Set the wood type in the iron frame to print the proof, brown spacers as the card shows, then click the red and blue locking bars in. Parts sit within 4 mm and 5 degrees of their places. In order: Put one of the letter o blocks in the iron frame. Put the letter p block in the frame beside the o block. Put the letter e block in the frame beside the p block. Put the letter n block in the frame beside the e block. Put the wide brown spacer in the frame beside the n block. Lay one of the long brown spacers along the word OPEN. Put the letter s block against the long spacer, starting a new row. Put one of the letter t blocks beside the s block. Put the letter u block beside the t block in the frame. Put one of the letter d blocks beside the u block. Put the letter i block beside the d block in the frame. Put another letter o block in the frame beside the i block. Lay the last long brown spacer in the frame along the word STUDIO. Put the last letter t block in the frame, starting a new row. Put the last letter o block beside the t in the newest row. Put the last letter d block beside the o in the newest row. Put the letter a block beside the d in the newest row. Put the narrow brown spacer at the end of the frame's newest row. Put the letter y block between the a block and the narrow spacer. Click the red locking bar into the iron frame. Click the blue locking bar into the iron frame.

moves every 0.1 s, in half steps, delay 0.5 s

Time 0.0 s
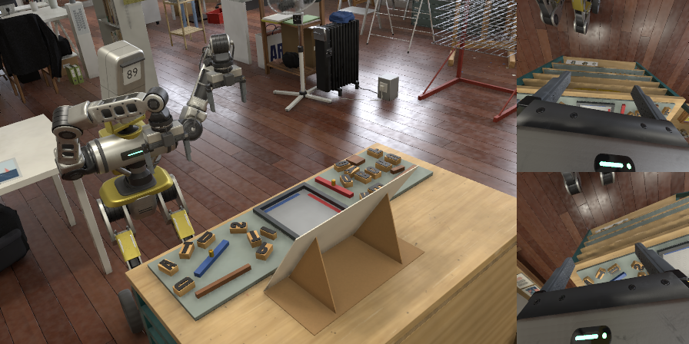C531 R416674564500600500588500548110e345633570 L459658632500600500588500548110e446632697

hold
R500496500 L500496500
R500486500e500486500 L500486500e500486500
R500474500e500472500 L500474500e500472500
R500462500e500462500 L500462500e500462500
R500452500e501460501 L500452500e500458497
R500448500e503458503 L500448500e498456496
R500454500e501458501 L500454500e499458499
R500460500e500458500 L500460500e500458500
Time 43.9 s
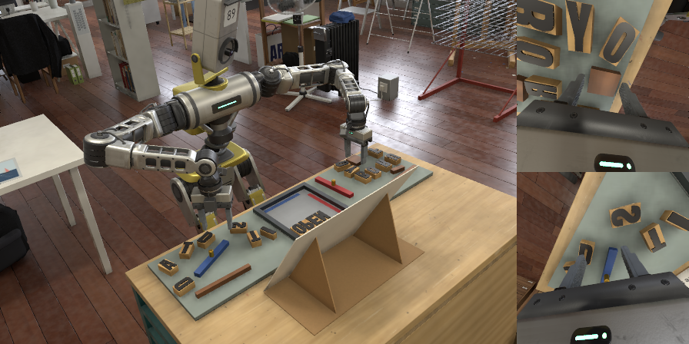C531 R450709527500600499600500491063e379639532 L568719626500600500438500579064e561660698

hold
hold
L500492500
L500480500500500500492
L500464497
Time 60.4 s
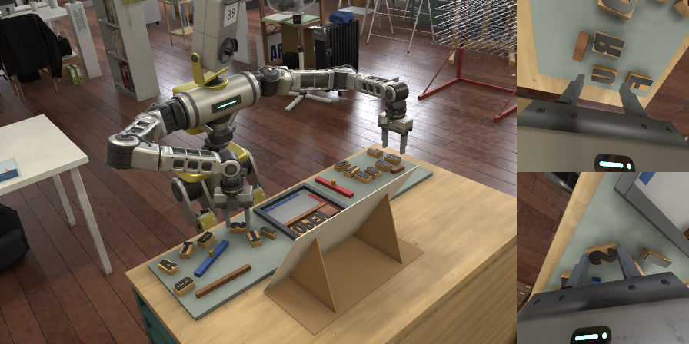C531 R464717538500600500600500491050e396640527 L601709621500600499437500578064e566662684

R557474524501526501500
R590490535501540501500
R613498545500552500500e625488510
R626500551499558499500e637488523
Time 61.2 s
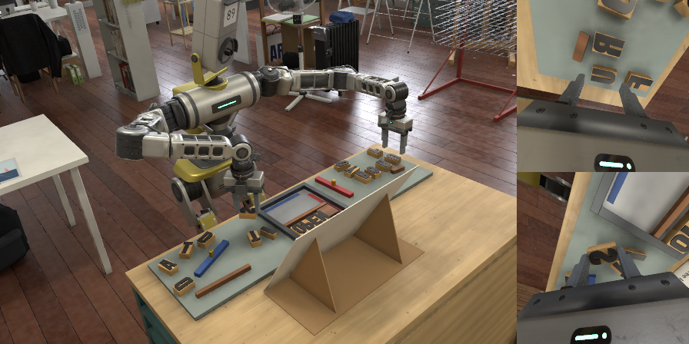C531 R475707542500600501596501474049e407634528 L601709621500600499437500578064e566662684

R558510522499526499500
R529506510499514499500
hold
hold
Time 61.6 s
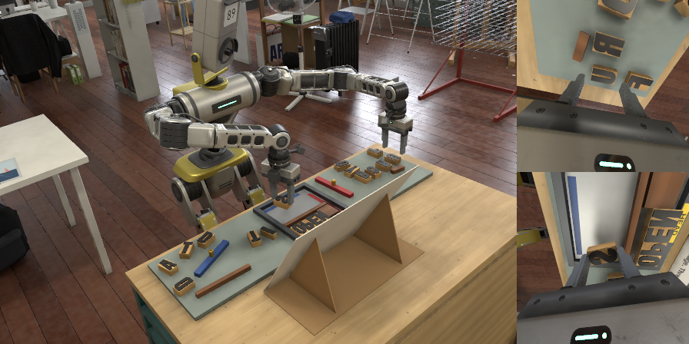C531 R502707553499600501577501436049e435633535 L601709621500600499437500578064e566662684

hold
hold
R500508500
R500516500
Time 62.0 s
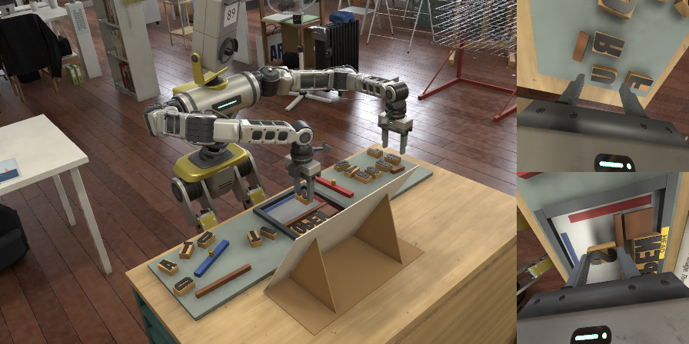C531 R516708559499600500561501421049e449635542 L601710621500600499437500578064e566662684

R499528501
R500534500
R500530500
R501518499
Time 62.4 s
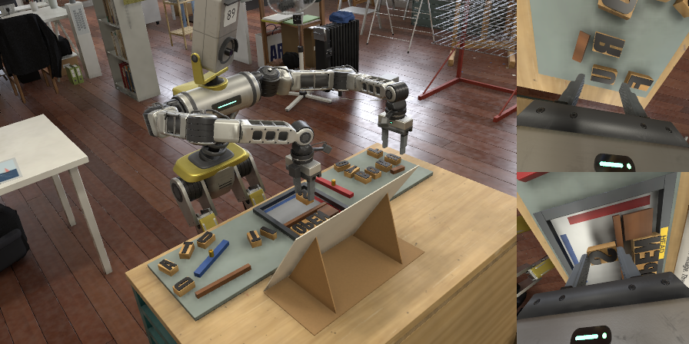C531 R516708559500600500560500420049e448635542 L601709621500600499437500578064e566662684

R504510493
R509504487
R513500482
R516500479
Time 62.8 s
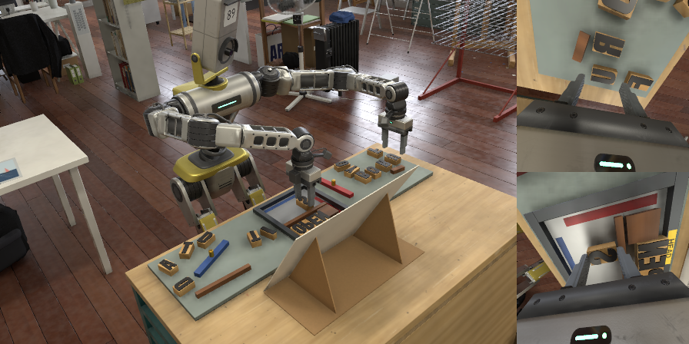C531 R516715559500600500560500420049e449638542 L601709621500600499437500578064e566662684

R510500482
R499502486
R479502479
R460500467
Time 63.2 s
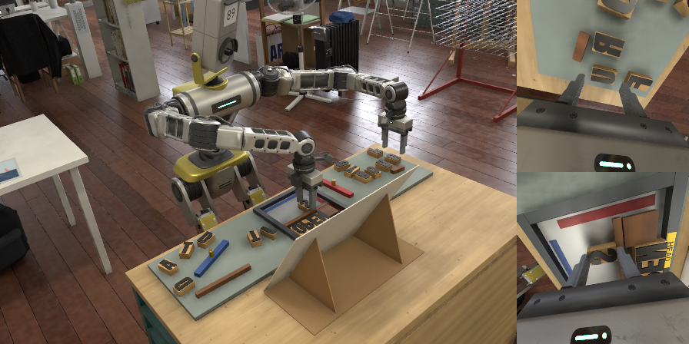C531 R517716557500600500560500420049e450640542 L601709621500600499437500578064e566662684

R444500458500500500500
R435502453
R438500455
R448500462
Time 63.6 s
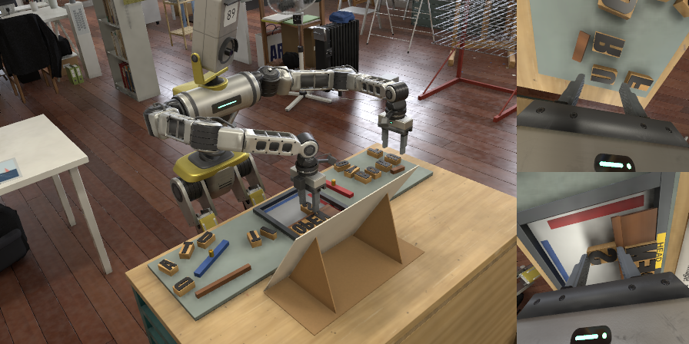C531 R519716553500600500561500420049e451641542 L601709621500600499437500578064e566662684

R467502474
R482502484
R492502491
R495502493500500500500
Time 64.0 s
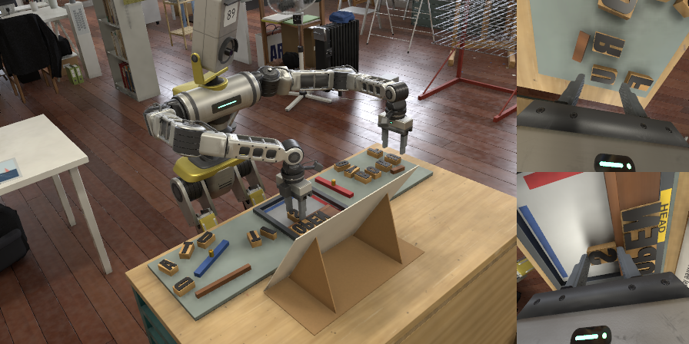C531 R506716544500600500560500420049e440640536 L601709621500600499437500578064e566662684

hold
hold
R500504500
hold
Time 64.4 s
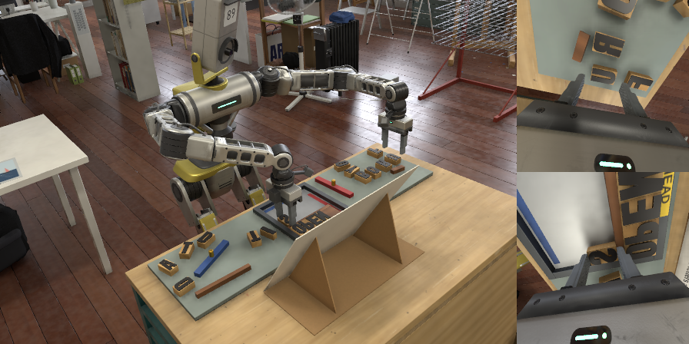C531 R500716539500600500561500420049e432639532 L601709621500600499437500578064e566662684

hold
R500504500500500500510
R500504500500500500503
R500496500
R500484500
R500470500
R499462499e496472504
R484470494500506500500e484476499
R458486487500514500500
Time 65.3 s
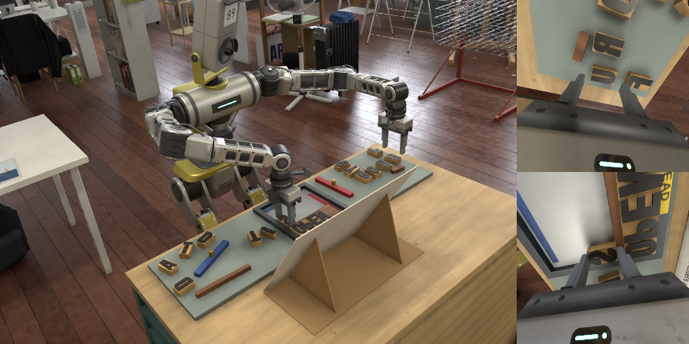C531 R500716539501600500561500420049e431639532 L601709621500600499437500578064e566662684

R423496475500524500500
R393500464500536500500
R375500460501542501500
R367500459501544501500
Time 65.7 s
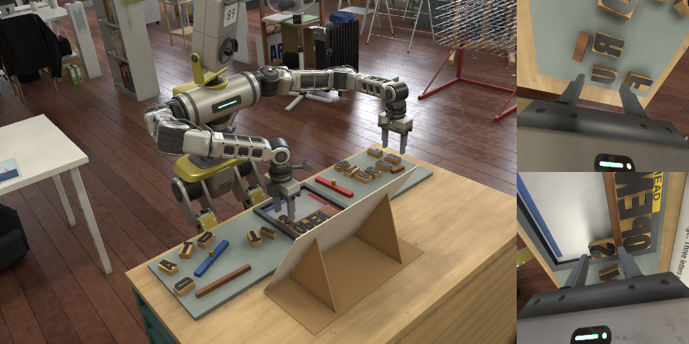C531 R499710539501600500560500420052e430636532 L601709621500600499437500578064e566662684

R366500458501544501500e369502509
R366502458499544501500e369510520
R367502459499544501500
R369502458501544501500e372542541
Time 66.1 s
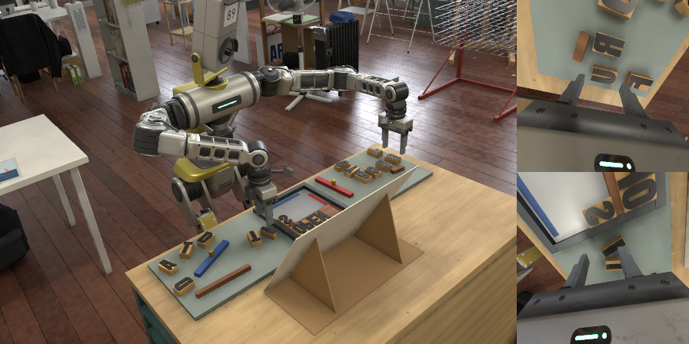C531 R481709533501600500542499409052e415633529 L601709621500600499437500578064e566662684

R380500460501540501500e389548546
R399500466500532503500e419536543
R432500477500522503500
R467500489499512501500
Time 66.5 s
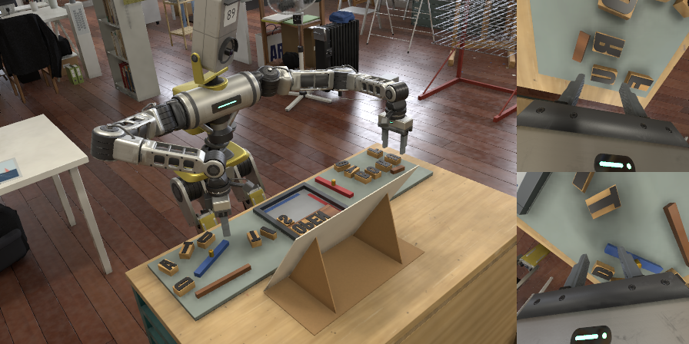C531 R452709524501600500511500401052e386634530 L601709621500600499437500578064e566662684

R488500495
hold
hold
hold
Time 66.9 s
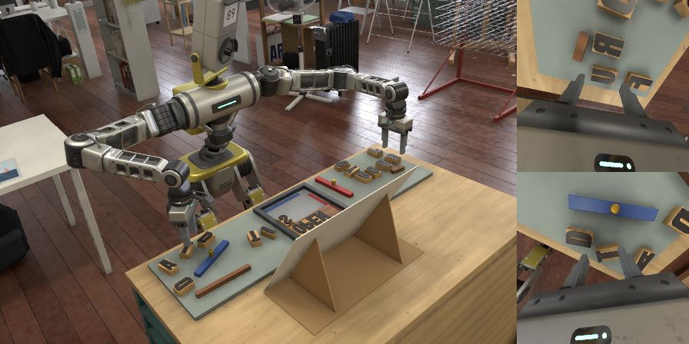C531 R429709517501600500484500401052e363643540 L601709621500600499437500578064e566662684

R500508500501498501511
R499518501
R499530501501498501500
R499536501
R500530500e504514496
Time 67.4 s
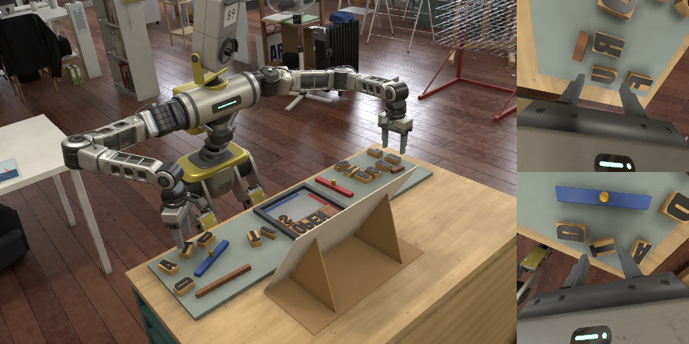C531 R426709516501600500481500402052e359644542 L601709621500600499437500578064e566663684

R500518500
hold
hold
hold
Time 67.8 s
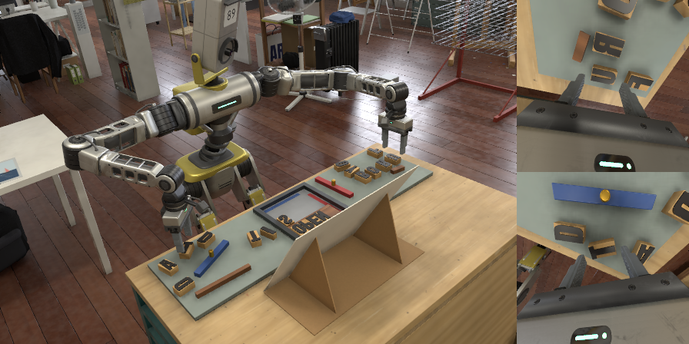C531 R426713516500600501482501402063e360645541 L601709621500600499437500578064e566663684

R500500500500500500480
hold
hold
hold
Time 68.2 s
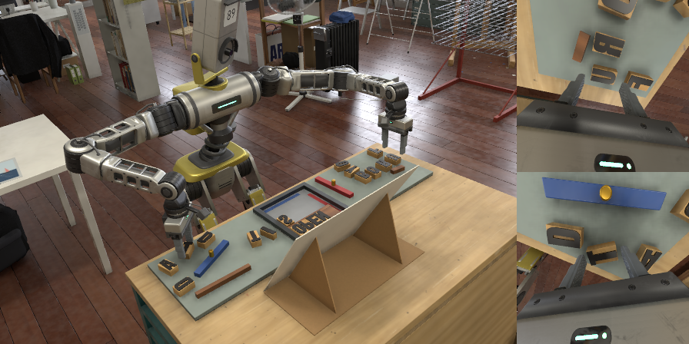C531 R426717516499600501482501402063e361647541 L601709621500600499437500578064e566662684

R500492500500500500492
R500480500
R503464500
R506450503500504500500
R523454507500520500500
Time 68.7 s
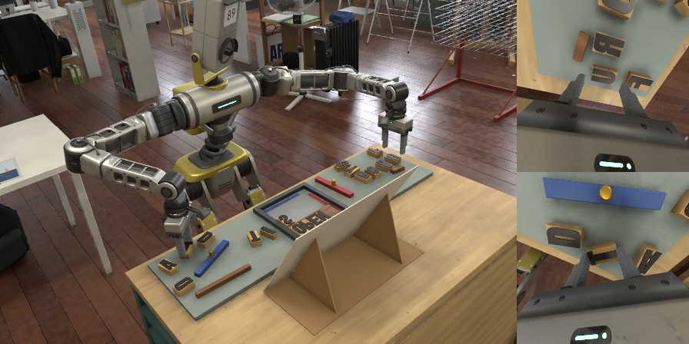C531 R426717516500600501482501402050e361647541 L601709621500600499437500578064e566662684

R549474517500542500500
R577492528499562501500
R598500537500580500500e583464459
R609500541500590500500
